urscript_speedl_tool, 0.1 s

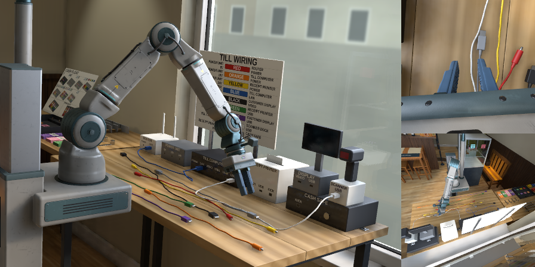R 190 519 1728, 34 89 -31, -67 0 -74, 29. Base. Camera 1410, 1 19 98, 100 -7 0

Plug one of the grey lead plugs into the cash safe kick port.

speedl(in_tool([0.084, 0.064, 0.068, -0.22, -0.03, 0.39]), a=5)
rq_move(188)
set_base([0.000, 0.000, 0.00])
